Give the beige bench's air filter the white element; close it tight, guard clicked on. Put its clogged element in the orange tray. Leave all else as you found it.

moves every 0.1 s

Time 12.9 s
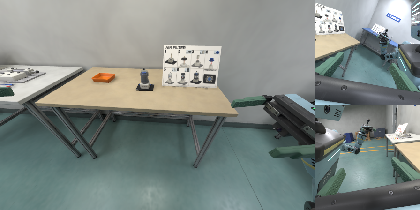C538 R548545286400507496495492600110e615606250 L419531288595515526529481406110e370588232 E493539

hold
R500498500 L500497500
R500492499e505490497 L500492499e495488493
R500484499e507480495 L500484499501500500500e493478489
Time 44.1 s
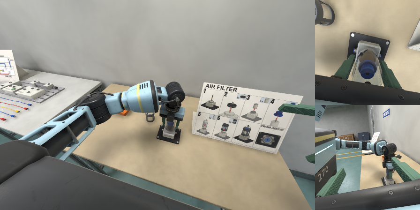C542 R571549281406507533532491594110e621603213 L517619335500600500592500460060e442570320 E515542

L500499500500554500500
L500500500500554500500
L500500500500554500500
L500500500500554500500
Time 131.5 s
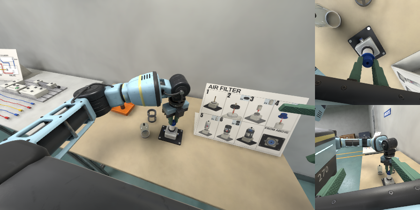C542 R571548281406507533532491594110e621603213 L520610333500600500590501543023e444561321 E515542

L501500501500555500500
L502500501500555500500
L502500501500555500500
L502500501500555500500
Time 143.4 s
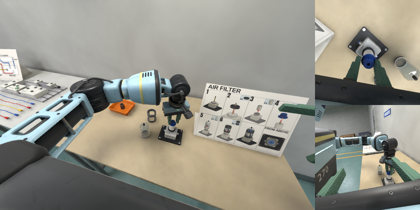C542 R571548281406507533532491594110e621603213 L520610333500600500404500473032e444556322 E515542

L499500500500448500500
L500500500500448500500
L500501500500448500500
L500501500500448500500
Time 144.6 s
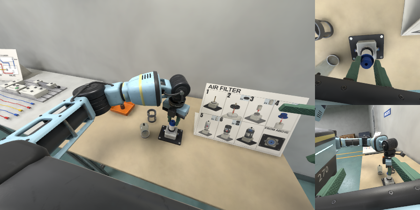C542 R571548281406507533532491594110e621603213 L520610333500600500587500451032e444560321 E515542

L500500500500448500500
L500500500500448500500
L500500500500448500500
L499500500500448500500
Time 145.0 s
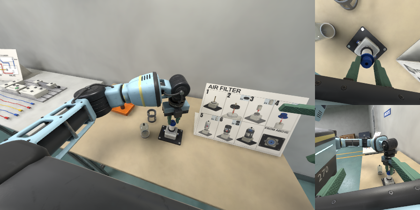C542 R571548281406507533532491594110e621603213 L520610333500600500596500527032e444562321 E515542

L500500499500448500500
L500500499500448500500
L500500500500450500500
L500500500500466500500
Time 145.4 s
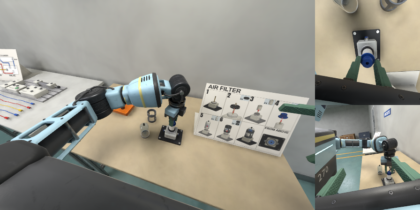C542 R571548281406507533532491594110e621603213 L520610333500600500553500585032e445564321 E515542

L500501500500486500500
hold
hold
L500500500500501500469
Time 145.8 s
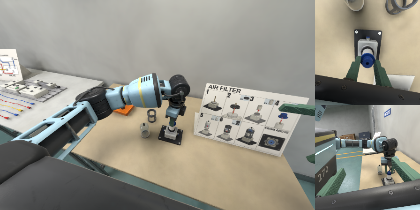C542 R571548281406507533532491594110e621603213 L520611333500600500547500588032e445565320 E515542

hold
L500500500500500500500
hold
L501500500500501500500
L501500500500517500500
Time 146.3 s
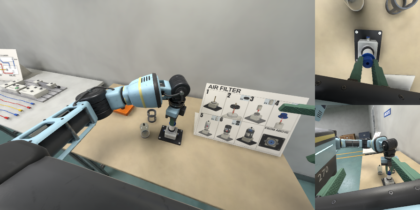C542 R571548281406507533532491594110e621603213 L520611333500600500548501588022e445565320 E515542

L501500500500538500500
L501500500500550500500
L501500501500552500500
L501500501500552500500
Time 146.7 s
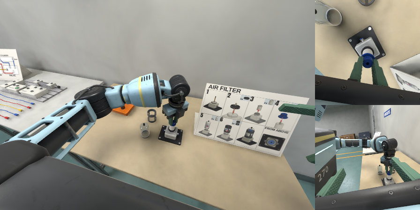C542 R571548281406507533532491594110e621603213 L520611333500600500592500540022e444563321 E515542

L501500501500553500500
L502500501500553500500
L502500501500553501500
L502500501500552500500
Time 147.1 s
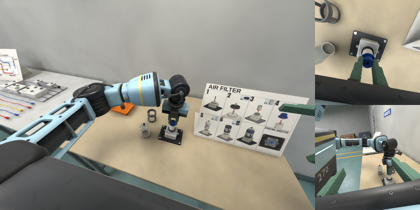C542 R571548281406507533532491594110e621603213 L520611333499600499593500463022e444561321 E515542

L502500501500552500500
L503500501500552500500
L503500501500553500500
L503500501500553499500
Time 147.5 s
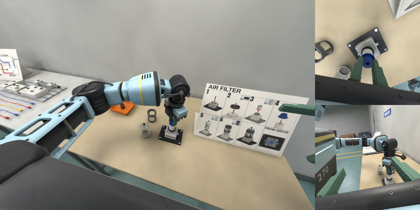C542 R571548281406507533532491594110e621603213 L519611333499600499549500413022e444559322 E515542

L503500501500552499500
L504500500500553499500
L504500500500553500500
L504500500500553500500
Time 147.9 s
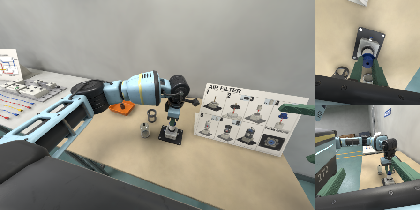C542 R571548281406507533532491594110e621603213 L519611333499600500473500404022e444557322 E515542

L504500499499552500500
L503500499499552500500
L503500499499553500500
L503500499499553500500
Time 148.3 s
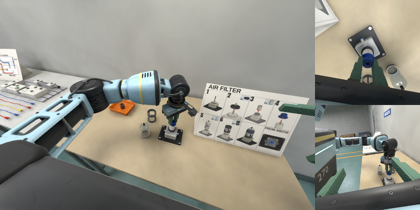C542 R571548281406507533532491594110e621603213 L519611334499600500408500460022e444556322 E515542

L503500499499553500500
L503500498499552500500
L502500498499553500500
L502500498500553500500
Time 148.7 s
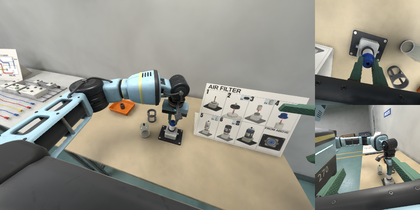C542 R571548281406507533532491594110e621603213 L520611334500600500407500537022e444555322 E515542

L502500499500552500500
L502500499500553501500
L501500499500552501500
L501500499500535501500
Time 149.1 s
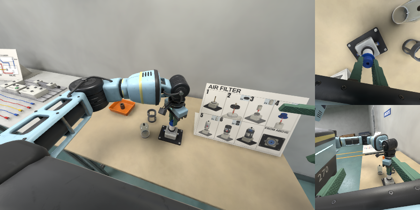C542 R571548281406507533532491594110e621603213 L520611333500600500459500591022e444555322 E515542

L501500499500514500500
hold
hold
L501500499500500500514
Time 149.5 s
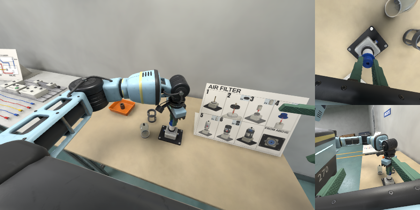C542 R571548281406507533532491594110e621603213 L520611333500600500471500596022e444554322 E515542

L501500499500500500510
hold
hold
L500500501500492500500
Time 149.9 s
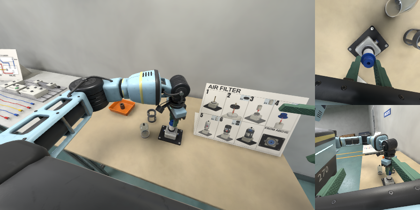C542 R571548281406507533532491594110e621603213 L520611333500600500470500595032e444554322 E515542

L500500501500472500500
L500500500500455500500
L499500500500449500500
L499500500500448500500
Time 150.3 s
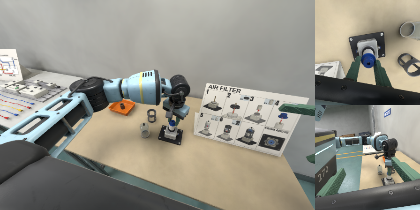C542 R571548281406507533532491594110e621603213 L520611333500600500418500557032e444555322 E515542

L500500500500448500500
L500500500500448499500
L500500500500448499500e499499500
L500500500500448500500
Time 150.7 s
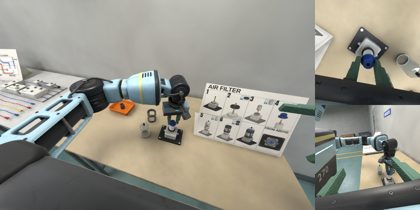C542 R571548281406507533532491594110e621603213 L520611333500600500402500482032e444556322 E515542

L501499500500448500500
L500500500500448500500
L500500500500448499500
L500500500500448499500
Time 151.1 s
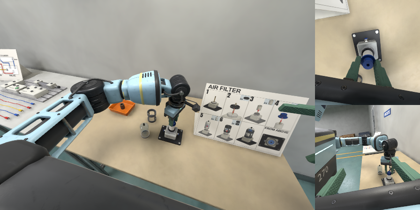C542 R571549281406507533532491594110e621603213 L520611333500600499443500417032e444557322 E515542

L499500500500448500500
L500500500500448500500
L500500500500448500500
L500500500500449500500
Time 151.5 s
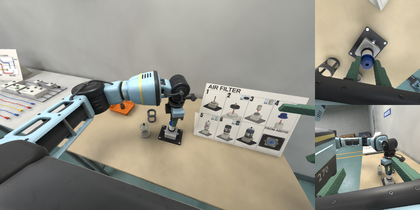C542 R571549281406507533532491594110e621603213 L520611333500600500518500402032e444558322 E515542

L500500500500449500500
L500500500500448500500
L500500500500448500500
L500500500500448500500
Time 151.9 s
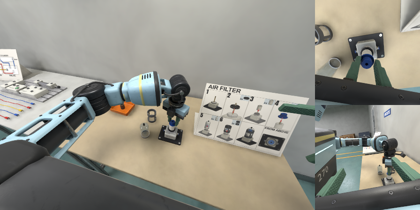C542 R571549281406507533532491594110e621603213 L520611333500600499582500443032e444560321 E515542

L500500500500448500500
L500500500500448500500
L500500500500448500500
L500500500500448500500
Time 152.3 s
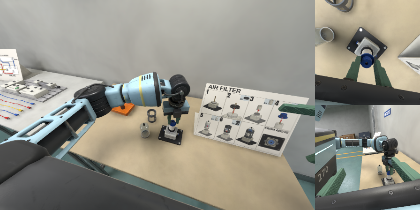C542 R571549281406507533532491594110e621603213 L520611334500600499598500518032e444562321 E515542

L500500499500448500500
L500500499500448500500
L500500500500448500500e501501500
L500500500500457500500
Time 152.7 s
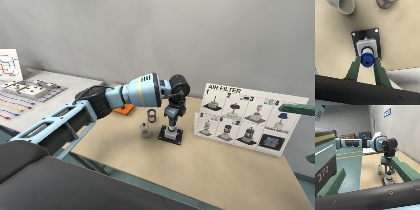C542 R571549281406507533532491594110e621603213 L520611333500600499558501582032e445563321 E515542

L500500500500477500500
L500500500500493500500
hold
hold
L500500500500500500469
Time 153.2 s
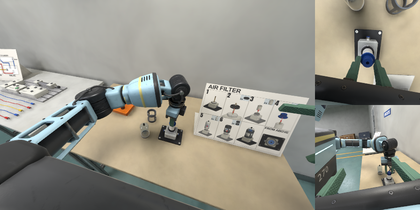C542 R571549281406507533532491594110e621603213 L520611333500600499547501588032e445564321 E515542

hold
hold
hold
L500500501500508500500
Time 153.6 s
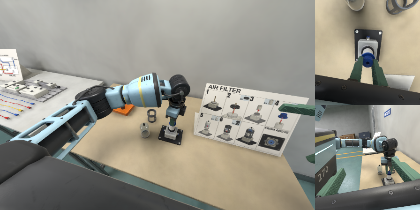C542 R571549281406507533532491594110e621603213 L520611333500600499547501588022e445564321 E515542

L500500501500528500500
L500500501500545500500
L500500501500552500500
L500500501500553500500
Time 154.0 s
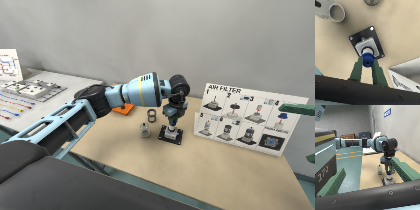C542 R571548281406507533532491594110e621603214 L520611333500600499587500549022e444562321 E515542

L501500502500552500500
L501500502500552500500
L502500502501553500500
L502500502501553500500
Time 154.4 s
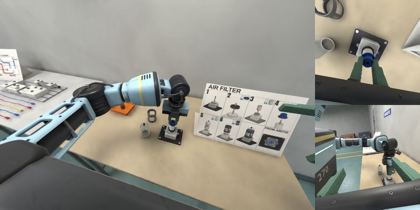C542 R571548281406507533532491594110e621603214 L520611333500600499596500473022e444560321 E515542

L502500502501552500500
L503500502501553500500
L503500502501553500500
L504500501500553500500
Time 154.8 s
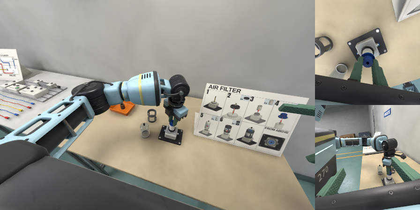C542 R571548281406507533532491594110e621603214 L519611333499600499549500413022e444559322 E515542

L504500501500552500500
L504500501500552499500
L504500500500553499500
L504500500500553499500
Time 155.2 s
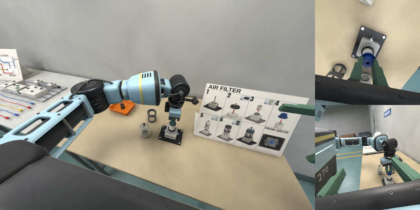C542 R571548281406507533532491594110e621603213 L519611334499600500473500404022e444557322 E515542

L504500499500553499500
L504500499499553499500
L504500499499553500500
L504500498499553500500
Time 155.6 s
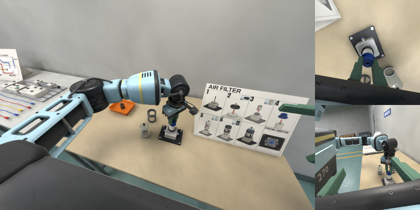C542 R571548281406507533532491594110e621603213 L519611334499600500413499451022e444556322 E515542

L503500498499553500500
L503500498499553500500
L503500498499553500500
L502500498499553500500
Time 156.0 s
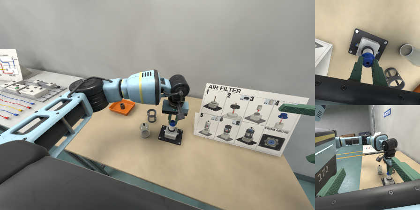C542 R571548281406507533532491594110e621603213 L520611334500600500404500527022e444555322 E515542

L502500498499553500500
L501500498499553501500
L501500498500553501500
L501500499500545500500
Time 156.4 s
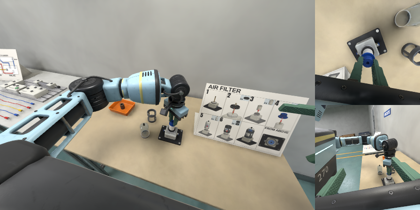C542 R571549281406507533532491594110e621603213 L520611334500600500451500587022e444554322 E515542

L500500499500524500500
L500500499500507500500
hold
hold
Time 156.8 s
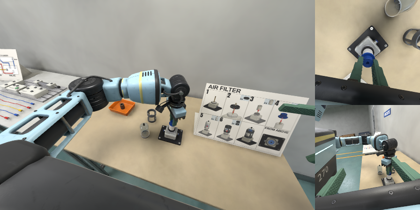C542 R571549281406507533532491594110e621603213 L520611333500600499471501596022e444554322 E515542

L500500499500500500515
L500500499500500500510
hold
hold
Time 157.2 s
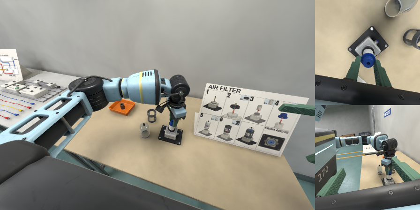C542 R571549281406507533532491594110e621603213 L520611333500600499471501596032e444554322 E515542

L500500501500492500500
L500500501500472500500
L500500500500455500500
L500500500500449500500
